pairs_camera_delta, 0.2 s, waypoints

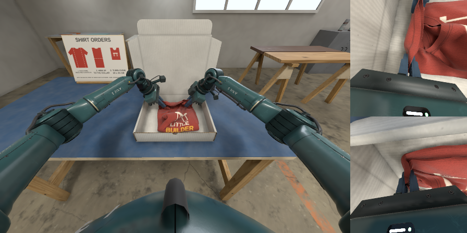R 65 -70 644, -48 48 74, 1 84 -54, 7. L -65 -66 641, 48 49 73, 1 83 -56, 5. Base. Head 0 42. Camera 424, 0 -74 -67

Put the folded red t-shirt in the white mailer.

R: position x=+0 y=+0 z=+0 rotation rx=-0.1 ry=+0.0 rz=+0.0 grip=-2 | L: position x=+1 y=+0 z=+0 rotation rx=+0.3 ry=+0.0 rz=+0.0 grip=-1 | base forward=+0 left=+0 turn_left=+0.0
